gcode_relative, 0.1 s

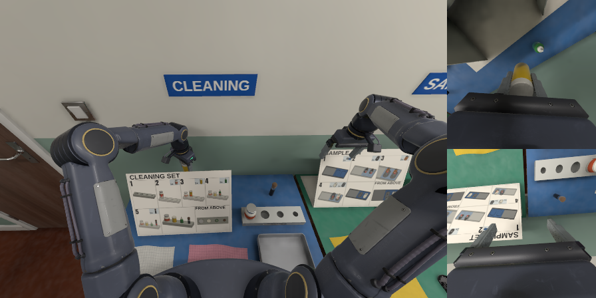R 483 -459 323, 8 0 -100, 0 100 0, 110. L 560 163 169, 3 -2 -100, 63 78 0, 37. Base. Camera 55 -3 805, 70 -2 -71, -2 -100 0

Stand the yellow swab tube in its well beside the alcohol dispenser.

T2 G91 G1 X-1.9 Y-21.1 Z2.0 A0.1 B0.0 C0.9 S27.7
